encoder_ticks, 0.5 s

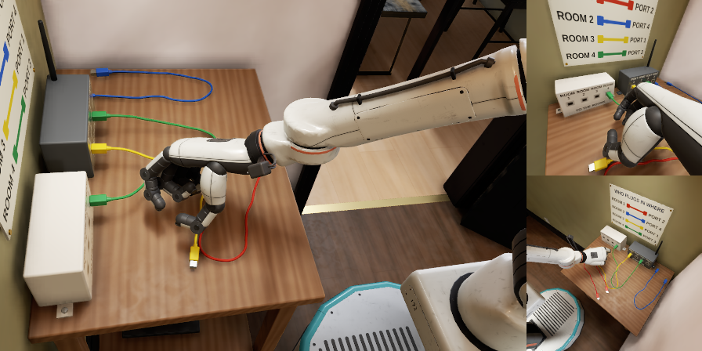R joints 31 9 122 -86 -15 123, 636 -227 57, 40 31 -86, 69 -72 7, 12, tips 24 43 154, 25 91 156, 9 62 105, -14 57 94, -30 55 84. Torso joints 374. Base. Camera 673 212 717, -25 -60 -76, -96 21 16
2406,2156,3438,1073,1873,3450,12,24,43,154,25,91,156,9,62,105,-14,57,94,-30,55,84,374,0,0,2048

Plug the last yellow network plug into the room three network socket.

2437,2171,3446,963,1652,3495,12,25,43,154,25,91,156,9,62,106,-14,57,94,-29,55,84,374,0,0,2048
